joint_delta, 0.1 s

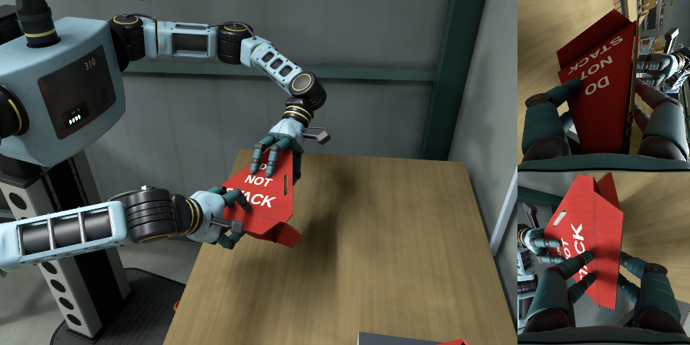R joints 74 56 -76 95 -59 54 -63, 542 -117 200, 18 78 -60, 5 -62 -78, 24, tips 19 -20 131, 19 19 131, -19 20 131, -19 -20 131. L joints 82 34 -87 72 141 -59 94, 559 14 197, -6 -86 -50, -22 -48 85, 63, tips 19 42 130, 19 -38 131, -19 -35 131, -19 42 131. Torso joints 680. Base. Camera 863 -663 761, -35 72 -59, 91 41 -5

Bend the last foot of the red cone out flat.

R590468448518381557642500t500500500i500500500m500500500r500500500 L500501500501500500500485t500473495i500540488m500538487r500461490 B500500500
